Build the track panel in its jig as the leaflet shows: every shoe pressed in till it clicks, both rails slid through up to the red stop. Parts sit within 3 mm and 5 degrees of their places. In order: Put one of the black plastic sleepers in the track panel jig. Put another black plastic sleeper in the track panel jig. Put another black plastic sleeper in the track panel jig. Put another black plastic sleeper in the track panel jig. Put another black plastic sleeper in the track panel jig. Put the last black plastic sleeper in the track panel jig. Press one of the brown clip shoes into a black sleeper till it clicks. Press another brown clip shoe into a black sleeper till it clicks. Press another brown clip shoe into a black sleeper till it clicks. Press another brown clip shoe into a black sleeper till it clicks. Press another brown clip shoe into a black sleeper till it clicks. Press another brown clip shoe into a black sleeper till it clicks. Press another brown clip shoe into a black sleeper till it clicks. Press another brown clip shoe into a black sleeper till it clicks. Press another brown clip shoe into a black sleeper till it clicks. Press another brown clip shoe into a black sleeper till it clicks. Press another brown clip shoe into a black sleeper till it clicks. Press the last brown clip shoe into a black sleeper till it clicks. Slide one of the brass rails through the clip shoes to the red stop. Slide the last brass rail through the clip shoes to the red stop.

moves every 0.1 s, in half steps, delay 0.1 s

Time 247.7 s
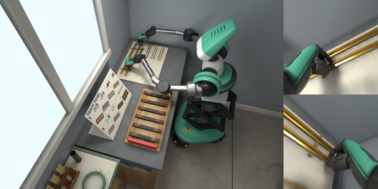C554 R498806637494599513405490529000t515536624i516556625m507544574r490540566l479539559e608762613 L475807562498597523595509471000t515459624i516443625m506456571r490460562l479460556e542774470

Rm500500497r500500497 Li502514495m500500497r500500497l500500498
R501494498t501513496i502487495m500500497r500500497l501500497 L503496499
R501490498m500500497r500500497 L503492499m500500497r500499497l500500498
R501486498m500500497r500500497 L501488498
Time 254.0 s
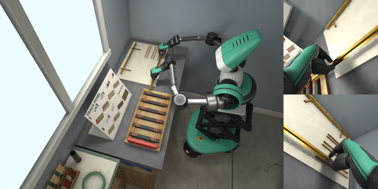C554 R547800591497599511404494526000t516538624i517555625m507545563r490543556l478542551e656761598 L527799515488597480596506473000t515459625i516443626m506455563r489457556l478459551e567769434

R496496478 L492504480503500499500
R495496479503502499500 L492506480503500499500
R495498479503502499500 L494506481503502499500
R496498481 L495502482
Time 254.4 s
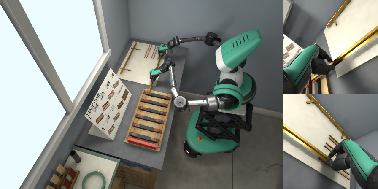C554 R546800587497599512404494526000t516538624i517555625m507545563r490543556l478542551e654761597 L525800512489598482596506473000t515459625i516443626m506455563r489457556l478459551e567770430

R497498483 L496500485
R497498486 L496498488
R498498489 L498498489
R498498492
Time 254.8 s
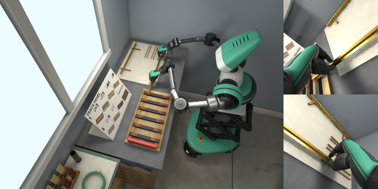C554 R545801584497599513404494527000t516538624i517555625m507545563r490543556l478542551e652761596 L524801509489598483596506472000t515459625i516443626m506455563r489457556l478459551e567771427

hold
hold
hold
R498496492 L498498492
R496496481 L496500481
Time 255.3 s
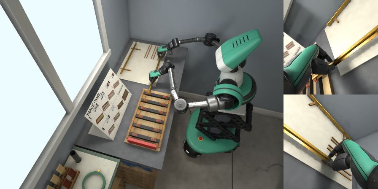C554 R545801583497599513404494527000t516538624i517555625m507545563r490543556l478542551e651761596 L524801508489598482596506472000t515459625i516443626m506455563r489457556l478459551e567771426

R491496467 L493500468
R488498460 L491500460
R487498455e476496489 L487500455
R487498455e476494489 L487500455
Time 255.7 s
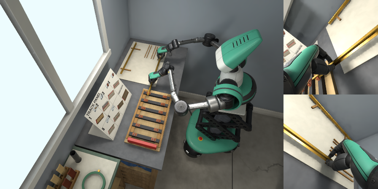C554 R543801578497599513404494527000t516538624i517555625m507545563r490543556l478542551e648762595 L523801502489598483596506472000t515459625i516443626m506455563r489457556l478459551e567771421

R487496455 L486500457e505494460
R487498455 L488500458e505494460
R489496456 L489500456e507494461
R489500456 L489500456
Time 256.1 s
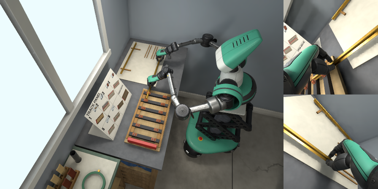C554 R541800569497599513404494527000t516538624i517555625m507545563r490543556l478542551e643761592 L520801494489598483596506472000t515459625i516443626m506455563r489457556l478459551e568770413

R489496463 L490500464
R492498473 L494500474
R497496486 L497500486
hold
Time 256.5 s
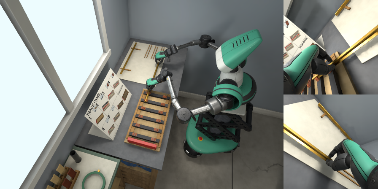C554 R539801562497599513404494527000t516538624i517555625m507545563r490543556l478542551e639761589 L518801487489598483596506472000t515458624i516443626m506455563r489457556l478459551e570770407

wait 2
R499498497 L498502499t502492497i501506498
L499502497t501500500i500501500
R499498494 L499502494t500501500i500499500
Lt500502500i500498500
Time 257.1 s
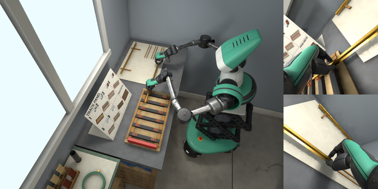C554 R539801561497599513404494527000t516538624i517555625m507545563r490543556l478542551e639761589 L518801486489598483596506472000t515459624i516442626m506455563r489457556l478459551e570770406

R499496494 L499498494t500502500i500498500
L499494494t500503500i500497500
R499496494497500501500 L497484493t500512500i499491500m500501504r500502504l500500502
R498498492 L498470492t500516499i499487499r500501503l500501503
